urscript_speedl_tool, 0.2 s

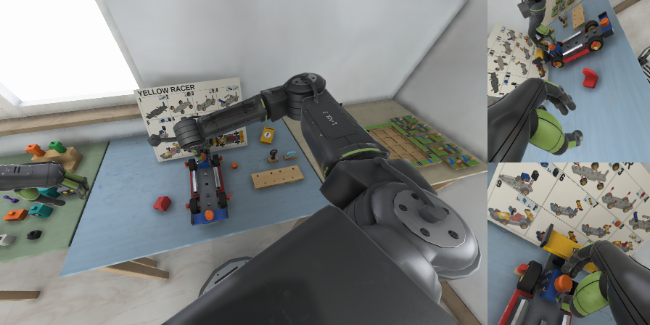R -160 473 412, 1 100 0, -12 0 99, 31, tips 15 24 124, 24 70 126, 6 70 125, -10 43 56, -22 42 51. L -466 407 201, 0 100 0, -84 -1 -55, 33, tips 16 -23 124, 24 -70 126, 6 -71 125, -10 -41 66, -21 -39 59. Base. Camera 585, 0 78 62, 100 0 0

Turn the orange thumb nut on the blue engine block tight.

speedl(in_tool([-0.003, -0.005, -0.001, 0.04, 0.00, -1.88]), a=5) # right
rq_move(168) # right
set_thumb([0.000, 0.000, 0.000]) # right
set_index([0.000, 0.000, 0.000]) # right
set_middle([0.000, 0.005, 0.001]) # right
set_ring([0.001, -0.011, 0.011]) # right
set_little([-0.004, -0.002, 0.009]) # right
speedl(in_tool([0.003, -0.002, -0.002, 0.00, 0.00, 0.00]), a=5) # left
rq_move(169) # left
set_thumb([0.000, 0.000, 0.000]) # left
set_index([0.000, 0.000, 0.000]) # left
set_middle([0.000, 0.000, 0.000]) # left
set_ring([0.000, 0.000, 0.000]) # left
set_little([0.000, 0.000, 0.000]) # left
set_base([0.000, 0.000, 0.00])
